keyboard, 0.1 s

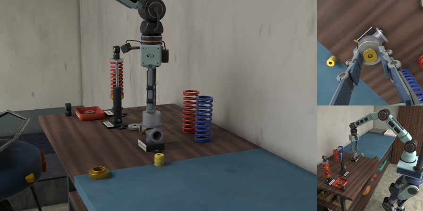R -19 299 1259, 0 100 1, 5 -1 100, 37. Base. Camera 441, 0 24 97, 100 -1 0

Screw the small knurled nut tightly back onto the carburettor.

> q8
